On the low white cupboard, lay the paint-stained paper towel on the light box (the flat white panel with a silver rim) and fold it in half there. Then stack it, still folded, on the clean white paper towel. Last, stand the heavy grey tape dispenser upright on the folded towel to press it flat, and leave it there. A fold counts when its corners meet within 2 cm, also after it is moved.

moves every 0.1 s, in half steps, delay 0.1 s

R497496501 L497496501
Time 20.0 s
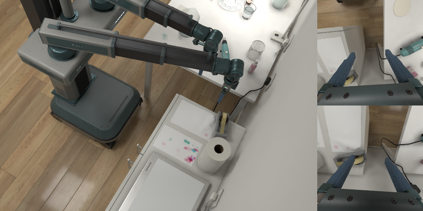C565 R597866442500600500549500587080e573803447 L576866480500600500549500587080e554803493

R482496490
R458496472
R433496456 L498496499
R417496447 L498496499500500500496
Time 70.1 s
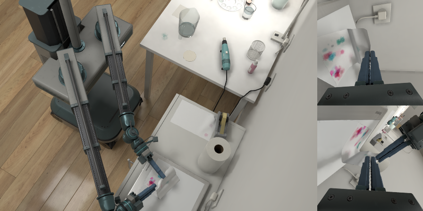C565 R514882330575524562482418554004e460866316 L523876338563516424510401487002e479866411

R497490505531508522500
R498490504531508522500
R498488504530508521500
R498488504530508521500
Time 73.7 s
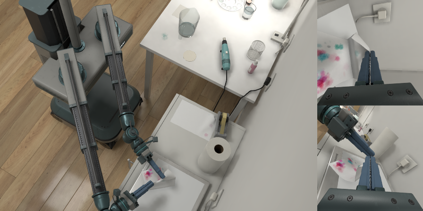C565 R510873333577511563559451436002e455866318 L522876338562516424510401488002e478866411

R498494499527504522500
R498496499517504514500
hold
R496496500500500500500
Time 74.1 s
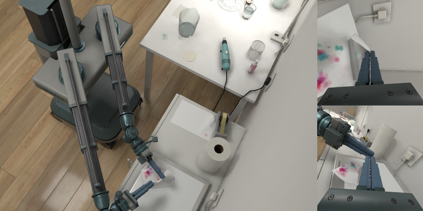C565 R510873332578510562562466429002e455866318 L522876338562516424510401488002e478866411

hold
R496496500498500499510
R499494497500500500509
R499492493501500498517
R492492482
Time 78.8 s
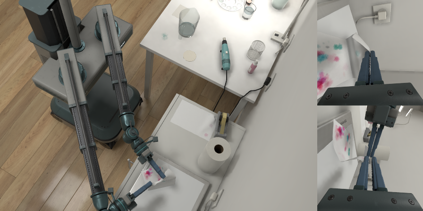C565 R509875332577513562510401508008e454866318 L523876338563516424510401487002e479866411

R506498510
R507496513
R505496512500500500500
R504496509
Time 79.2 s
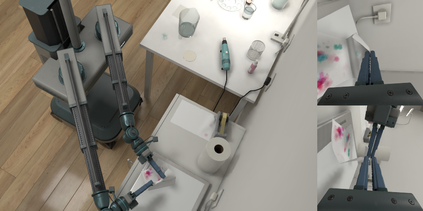C565 R510875334577514562511401508008e455866319 L523876338563516424510401487002e479866411

R502496508
hold
hold
hold
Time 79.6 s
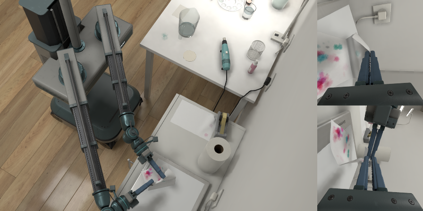C565 R511875335577514562511401508008e455866320 L523876338563516424510401487002e479866411

hold
R494496499
R490496497500500500497
hold
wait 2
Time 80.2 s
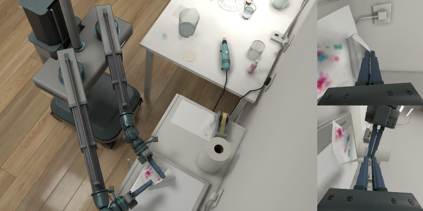C565 R509875334577514562511401508008e454866319 L523876338563516424510401487002e479866411

hold
hold
hold
hold
R499496502498500499496
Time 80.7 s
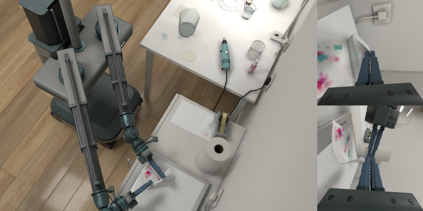C565 R509875334577514562511401508002e454866319 L523876338563516424510401487002e479866411

hold
R499496502500500500500
R498496504500500500509
hold
hold
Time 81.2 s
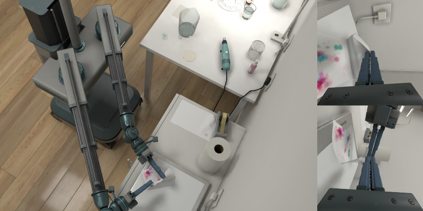C565 R509875334577514562511401509001e454866319 L523876338563516424510401487002e479866411

hold
hold
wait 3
R497496501
R494496499
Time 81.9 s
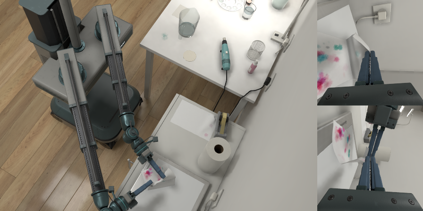C565 R509875334577514562511401509002e454866320 L523876338563516424510401487002e479866411

R492498498499500502500
R491498500
R493498501
R493496501
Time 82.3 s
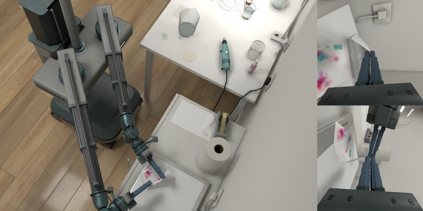C565 R508876333577515562511401509002e453866319 L523876338563516424510401488002e478866411

R494496499
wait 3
R496496500500500500510
R496496500500500500508
hold
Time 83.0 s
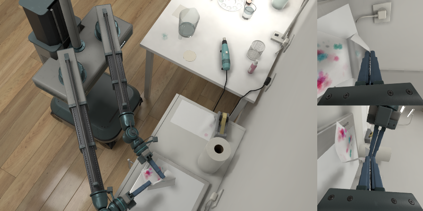C565 R508876333577515562512401509002e453866319 L522876338563516424510401488002e478866411

hold
hold
hold
R496496500495500497506
R489496494485500490500
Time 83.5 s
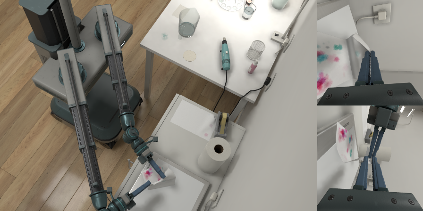C565 R507876333577515562512401510010e452866318 L523876338563516424510401487002e479866411

R484498491477500483512
R484498491472498480500
R486500492469498478516
R492500493469496478500
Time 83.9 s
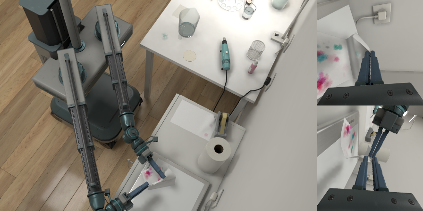C565 R504876331578516560499403526025e449866318 L523876338563516424510401487002e479866411

R496500495468496480500
R499500497468494480500
R497500501475494484500
hold
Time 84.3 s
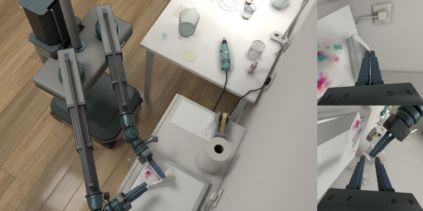C565 R503877329579517559484413547026e448866317 L523876338563516424510401487002e479866411

R501496503496500498503
hold
hold
hold
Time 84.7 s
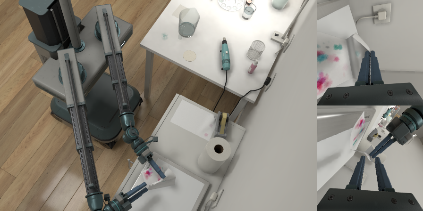C565 R504878329579518559482415549026e448866317 L523876338563516424510401487002e479866411

hold
hold
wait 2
R498494504487498491500
R500494504474494481500
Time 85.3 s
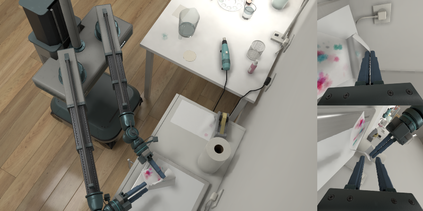C565 R504878329579518559482415550029e448866317 L523876338563516424510401487002e479866411

R501494503470492476500
R501494503470492476500
R501494503470494476500
R502494505470494476500
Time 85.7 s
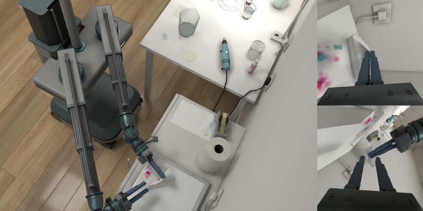C565 R504877329579517559466432565029e448866317 L523876338563516424510401487002e479866411

R502494505468494475500
R500496504468494475500
R501496503470494476500
R501494503470492476500
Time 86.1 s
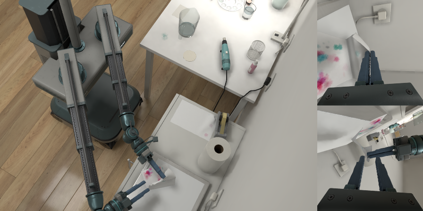C565 R504877330579517559453456576029e449866318 L523876338563516424510401487002e479866411

R501494503470492476500
R501494503471494477500
R500496504482496488500
hold
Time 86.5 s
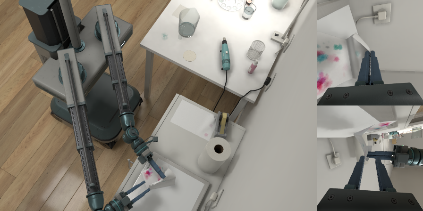C565 R504877330579517559444480580029e449866318 L523876338563516424510401487002e479866411

R499496502498500499500
R499494502
hold
hold
hold
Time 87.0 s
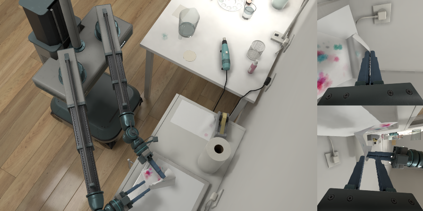C565 R504877330579517559443482580029e449866318 L523876338563516424510401487002e479866411

R482494490500504500500
R468492475502510501500 L499492502498498499500
R457490462503518499500 L497476505492494493500
R459490454501524498500 L496456507486488488500
R472488460501526498500 L494438511481484480500
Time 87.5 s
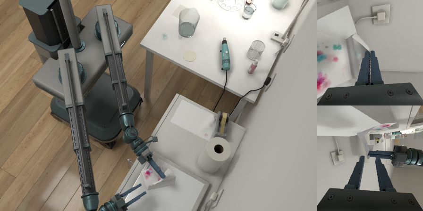C565 R499877325583516554449481584029e442866316 L523875338565514425509401489002e478866410

R486488467502524496500 L494428511479480477500
R496488477502520496500 L498426512477476476500
R499490481499516497500 L499430511479474477500
R500492491498510499500 L499436511482474479500
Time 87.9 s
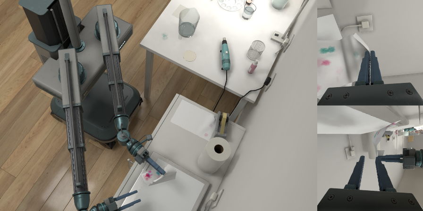C565 R495875317591514538465481592029e434866319 L522861340576491436493400505002e470866404

R501494498500504500500 L499444511486476481500
L498452508489480483500
L499466506493484487500
L508492502498490499500
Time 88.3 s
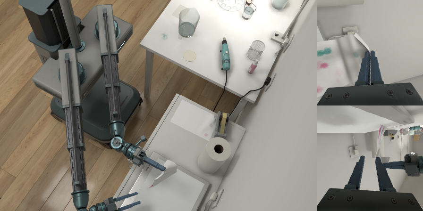C565 R495875316593513535467481593029e433866319 L522852341583477449480403512002e467866399

L518520496503496511500
R498496504 L529546489511500522500
L536564484517500528500
L538570480518500530500
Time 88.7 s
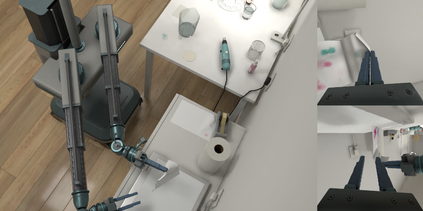C565 R495875316593514535467481593029e433866319 L526857339587486452487401507002e470866394

L536566481516500529500
L529556484512502525500
L524542490510500519500
L514522496506500510500
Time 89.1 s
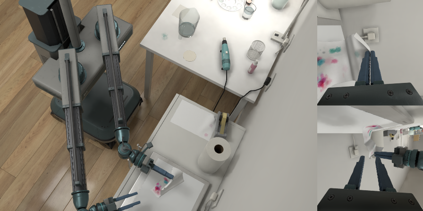C565 R495875316593514535467481593029e433866319 L533869335587505451504400498002e475866391

hold
hold
hold
hold
R511496506496508498500 L496498498500508500500
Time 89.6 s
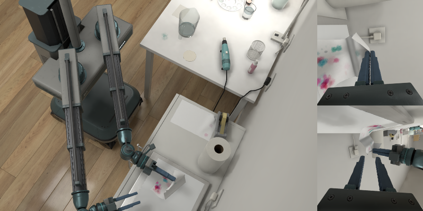C565 R495875316593514535467481593029e433866319 L535873335587510452509401495002e477866390

R521496512494516499500 L493498492500516500500
R530498516491524500500 L492500489501524503500
R534498517489530499500 L490500485501528503500
R538498519489534499500 L492500486502526501500
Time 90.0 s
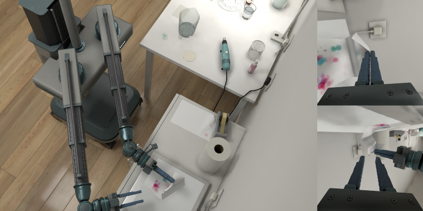C565 R500875318596514523479485597029e435866327 L533873332580511441509401493002e478866394

R540498519488534500500 L491498491502520501500
R536500518490532501500 L496498495
R532498516490528501500
R527498513493524501500
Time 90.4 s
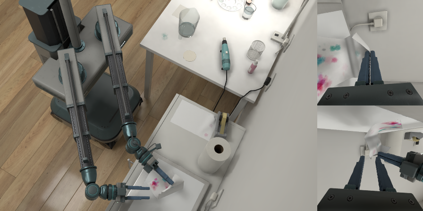C565 R508876321599516499502493600029e439866345 L532874330573512432508401492002e482866398

R521498512495518502500
R510496508497510501500
R503496504
hold
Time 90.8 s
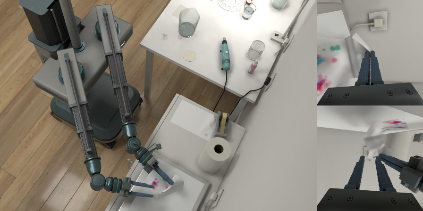C565 R512876323598516488513496599029e443866355 L532874330573512432508401492002e482866398

hold
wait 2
R477498505485498503500
R453500506472496505500
R439500507465494506500
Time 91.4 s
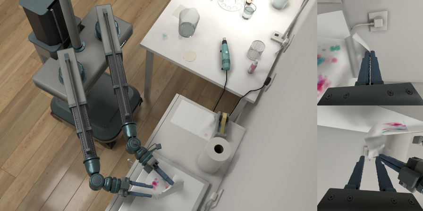C565 R509877323598517488512503599029e442866355 L532874330573512433508401492002e482866398

R442500507465494506500
R450502509464494508500
R459502512466494508500 L498496504500502500500
R475502516467494507500 L489504508503508504500
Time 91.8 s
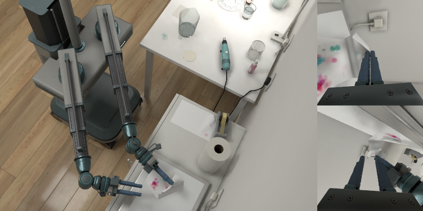C565 R497878325597519488506531595029e431866357 L532874330573512432508401492002e482866398

R488502521466496508500 L478514515506516506500
R498502524466496508500 L470524522509522509500
R500502525466496508500 L465532526512524511500
R499504522466496508500 L467536527514522512500
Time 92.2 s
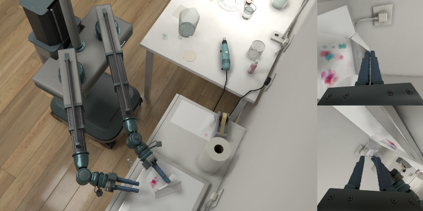C565 R495879328597521486502551586029e430866361 L528878333564518425512402486002e482866404

R498504524466496508500 L472536526515518510500
R499504522466496508500 L480530523513512509500
R499504522466496508500 L486524517510508508500
R506504519465494510500 L491512511506504506500
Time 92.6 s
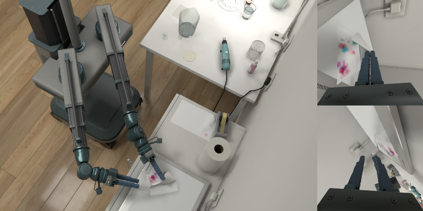C565 R495881333596523483494573568029e430866368 L522885338553530421517405474002e484866413

R511506517466494511500
R515506515466494511500 L499498502
R514506517466494511500
R515506515466494511500
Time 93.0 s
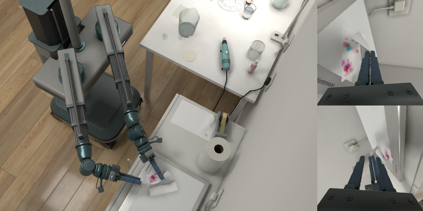C565 R497883336595526482486585551029e432866371 L522886339552532421517405473002e484866413

R515506515469494510500
R510502510480496507500
hold
hold
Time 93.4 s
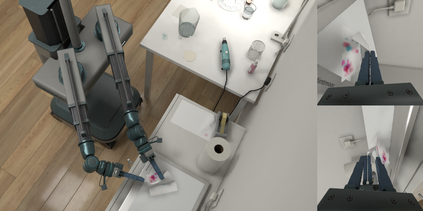C565 R500884338594529480479592534029e435866375 L522886339552532421517405473002e484866413

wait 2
R522500510496500503491
R547504514494502506500
R562506511497504505500
R562504504500504504500
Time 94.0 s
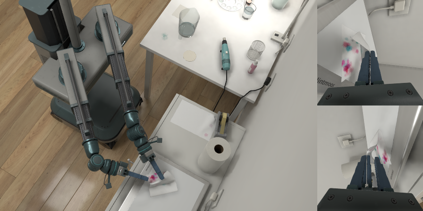C565 R508886339593531478477592532020e442866377 L522886339552532421517405473002e484866413

R551502494
R540500490
R527498488
R518498487499500502500
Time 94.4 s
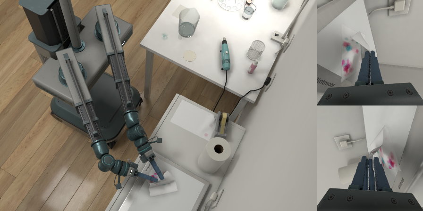C565 R517886337592532477476591533020e449866375 L522886338552532421517405473002e484866413

hold
R503496499
hold
hold
hold
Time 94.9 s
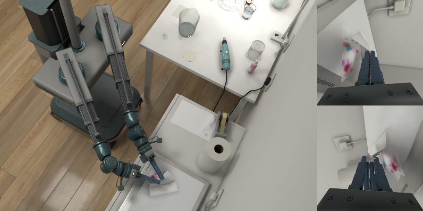C565 R518887336592533477476591533020e451866373 L522886339552532421517405473002e484866413

hold
R499496502500500500490
hold
hold
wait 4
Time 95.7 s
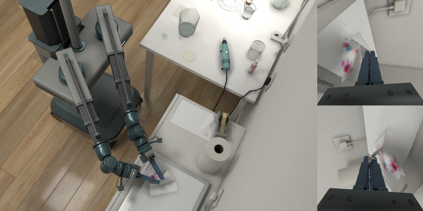C565 R518887336592533477476591533009e451866373 L522886339552532421517405473002e484866413

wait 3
R500496500500500500503
R500496500500500500503
R499496502500500500503
R500496504500500500503
R501496503500500500503
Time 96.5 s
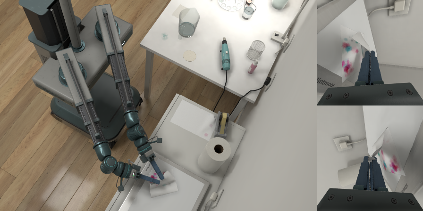C565 R518887336592533477475591533012e451866373 L522886339552532421517405473002e484866413

R499496502500500500495
hold
hold
hold
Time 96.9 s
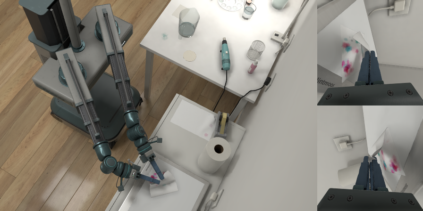C565 R518887336592533477475591533004e451866373 L522886339552532421517405473002e484866413

R501494503500500500497
hold
R501496503500500500505
hold
